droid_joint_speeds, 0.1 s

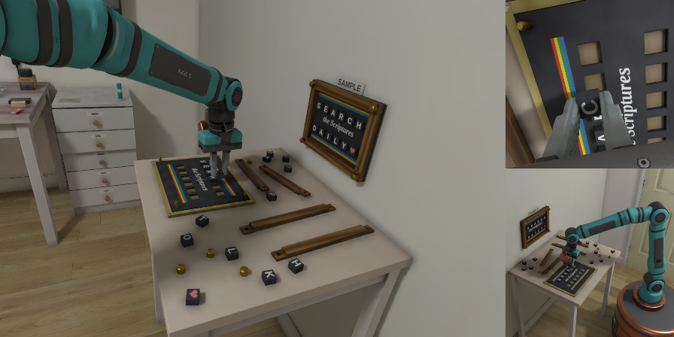R joints -48 7 105 0 68 -57, 492 485 837, 0 1 -100, -97 -26 0, 22. Camera 390 -291 1246, 22 87 -45, 97 -20 9

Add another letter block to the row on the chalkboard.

[0.00, -0.01, 0.02, 0.00, -0.01, 0.00, 1.00]
